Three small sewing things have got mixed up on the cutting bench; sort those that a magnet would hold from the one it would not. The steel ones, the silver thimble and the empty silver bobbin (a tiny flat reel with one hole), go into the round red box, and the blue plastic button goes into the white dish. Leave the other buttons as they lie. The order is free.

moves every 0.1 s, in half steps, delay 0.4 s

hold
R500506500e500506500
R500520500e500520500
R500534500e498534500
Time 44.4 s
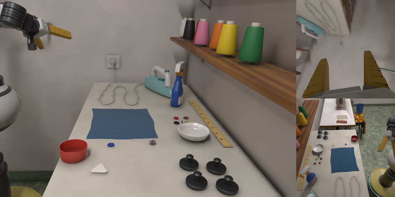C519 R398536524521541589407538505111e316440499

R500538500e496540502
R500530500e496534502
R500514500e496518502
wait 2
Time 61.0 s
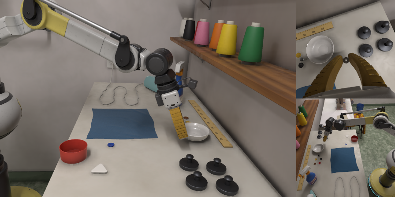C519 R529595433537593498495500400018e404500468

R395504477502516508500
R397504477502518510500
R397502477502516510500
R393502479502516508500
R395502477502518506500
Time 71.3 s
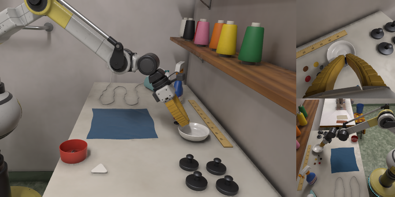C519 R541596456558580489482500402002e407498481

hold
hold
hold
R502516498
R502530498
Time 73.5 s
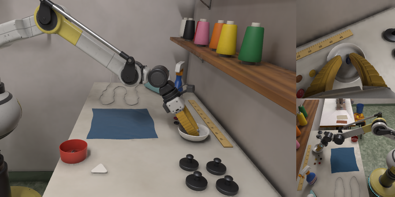C519 R549607458559580490483500401027e412511481

R500460502500502500500
R496448510500506500500
R493450520500512500500
R487468530500524498500
R483488538500532498500
R483500544498534500500
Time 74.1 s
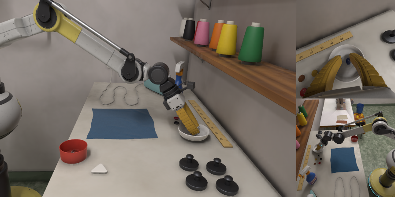C519 R549601459559580489482500402027e411506482

R483504544498534500500
R483504546498532498500
R481504548500526498500
R481504548500518500500
R481504546500514500500
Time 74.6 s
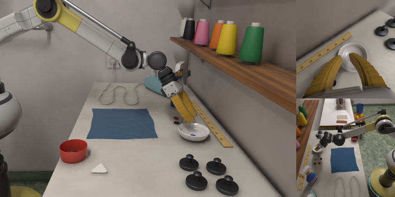C519 R545596468555579475459500409027e409501491

R485504538500510502500
R491504526500508502500
R494502514
hold
R500500500500500500500
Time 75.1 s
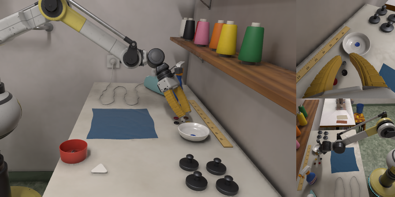C519 R540597481550579464441500419027e409500500

hold
R502502500
R504516496
R506532494
R508540492
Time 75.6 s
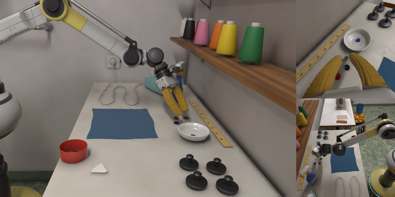C519 R539597484549579463439500420027e409501501

R508538494
R506528496
R506520496
R502510498
R500504500
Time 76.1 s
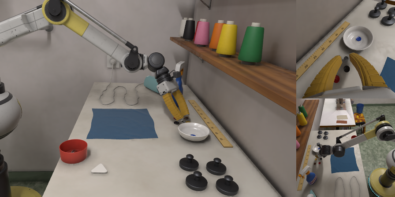C519 R540604482549579463439500421027e411507501

hold
hold
R500500500500500500482
hold
hold
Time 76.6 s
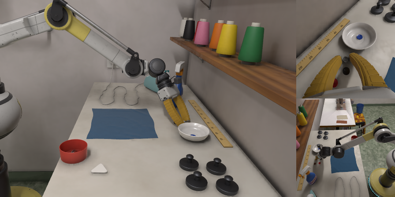C519 R541608482549579463439500420027e412509500

hold
hold
hold
hold
hold
R502484500
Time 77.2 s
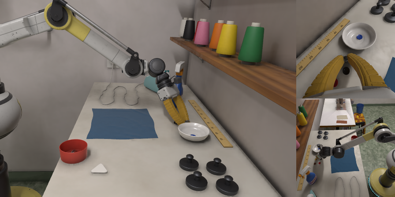C519 R541607482549579463439500420011e412509500

R500464498
R488444492502500502500
R476434485
R451446467502498504500
R427462450504498508500
R412482438506498510500
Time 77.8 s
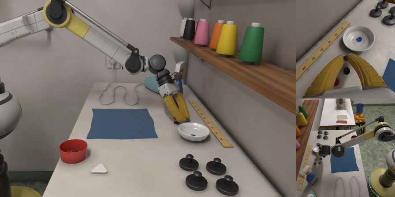C519 R540600481548579463439500421011e410504500

R410496436506498508500
R410502436506500508500
R410504436504500510500
R406504436504500510500
R408502438504500508500
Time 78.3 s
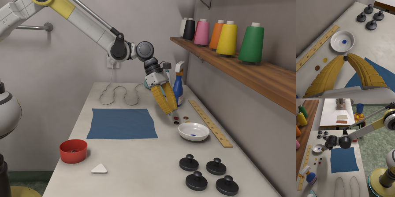C519 R521592468545583468441500419011e399484493

R410502438506498508500
R408502436506498510500
R410502436504500510500
R408504436504500510500
R410504438504498510500
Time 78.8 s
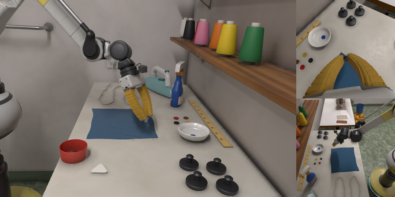C519 R496592451540587472442501419011e387473484

R410502438504498510500
R412502438506500510500
R414502438506500512500
R423504446506498510500
R431506454504498508500
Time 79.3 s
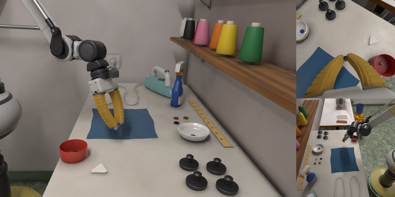C519 R471593434533591477444500417011e376465476

R439506458504500508500
R451506465504500508500
R463504475502500508500
R474504483502500506500
R486502490
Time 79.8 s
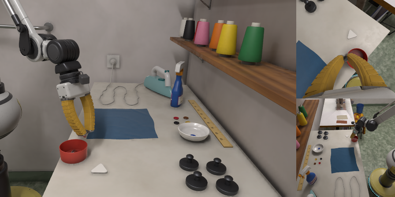C519 R451594420527595483445501417011e368462470

R496502498500500502500
hold
hold
R502512498
R502526498
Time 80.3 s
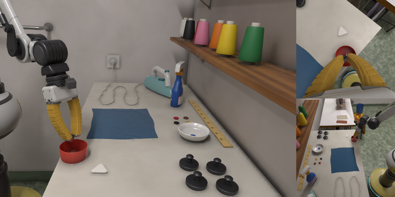C519 R444595416523596485445500417011e366462468

R504534498
R502532498
R502526500
R502518500
R500508500
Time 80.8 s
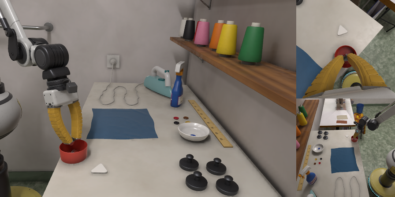C519 R445600416523596485445500417011e370465466

hold
hold
hold
R500500500500500500510
hold
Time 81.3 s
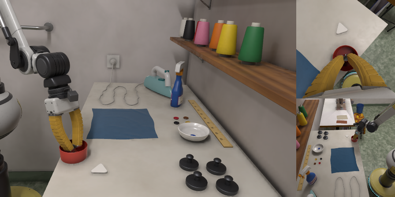C519 R445604416523596485445500417011e372467464

hold
hold
hold
hold
hold
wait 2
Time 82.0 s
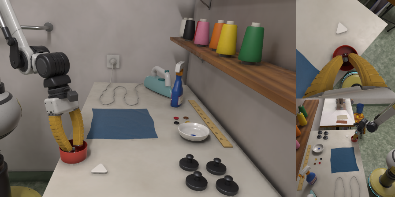C519 R445604416523596485445500417021e372467464

hold
hold
hold
hold
R500488500
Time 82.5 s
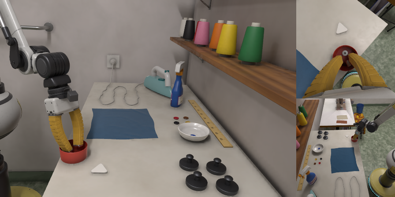C519 R445604416523596485445500417021e372467464

R500476500
R500474500
R500478500
R500486500
hold
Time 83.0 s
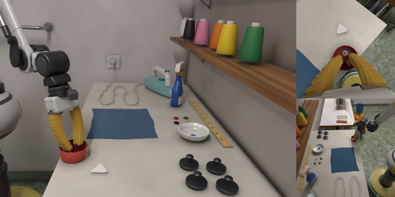C519 R445601416523596485445500417021e371466465

hold
hold
R490486506496500492540
R478470515490500484540
R469458521485500478540
R467452521483500476540
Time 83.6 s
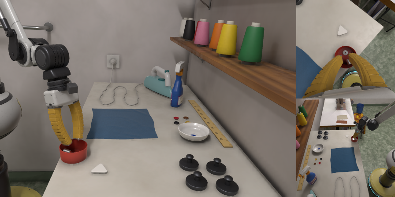C519 R445598416523596485445500417021e369464466

R469456521485500476540
R472462519487500480540
R480472513490500486538
R486482508494500490500
R494490504
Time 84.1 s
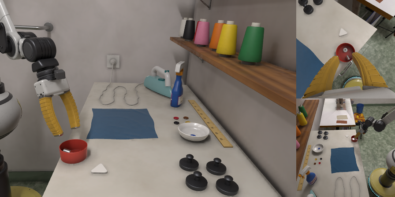C519 R438588420538589474445500417071e355455475

hold
R500500500
hold
hold
hold
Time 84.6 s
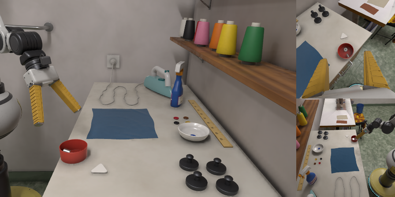C519 R434583423547583469445500417111e349453479

hold
hold
hold
hold
hold
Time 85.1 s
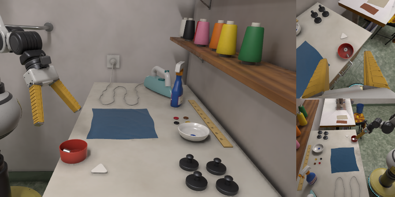C519 R434583423547583469445500417111e349452479

hold
hold
hold
hold
hold
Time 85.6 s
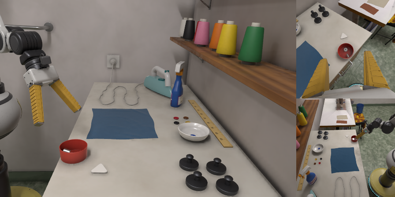C519 R434583423547583469445500417111e349452479

done
